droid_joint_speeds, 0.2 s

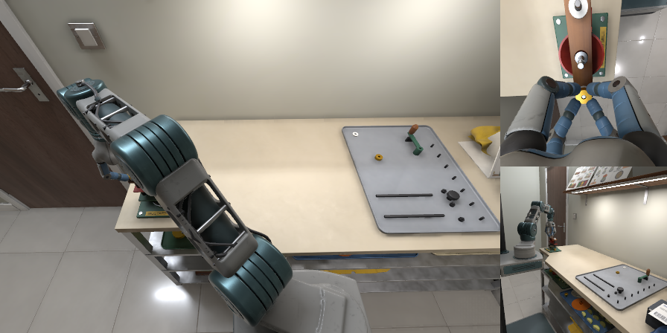R joints -67 21 39 65 -1 76 -84, 463 493 163, 0 0 -100, -65 76 0, 21, tips 0 -20 156, 20 0 156, 0 20 156, -20 0 156. Torso joints 588. Base. Head -3 52. Camera 16 159 734, 62 -3 -78, -5 -100 0

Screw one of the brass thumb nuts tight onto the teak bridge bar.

[-0.15, 0.22, 0.05, -0.09, -0.05, 0.04, 2.07, 0.96, 0.000, 0.000, 0.000, 0.000, 0.000, 0.000, 0.000, 0.000, 0.000, 0.000, 0.000, 0.000, 0.000, 0.000, 0.000, 0.00, 0.00, 0.00]
